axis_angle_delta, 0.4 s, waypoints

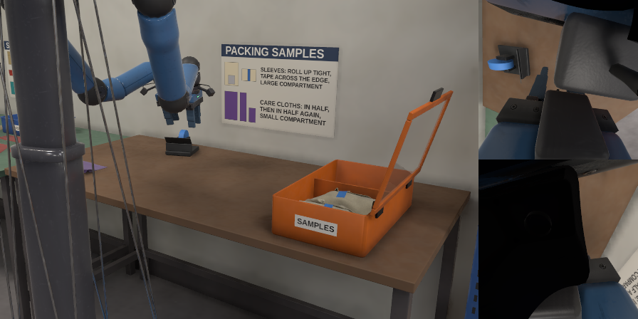R 617 -84 191, 15 0 -99, 99 -1 15, 40. L 622 13 195, 17 -14 -98, -99 0 -17, 40. Base. Camera -1104 -849 560, 91 31 -27, 32 -95 0

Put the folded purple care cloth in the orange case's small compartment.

right position: -0.1 -0.1 0.0; rotation: 0.77 -0.63 0.01 0.1
left position: -0.1 -0.1 0.1; rotation: 0.82 0.58 0.02 0.4
base: 2.2 10.7 2.9
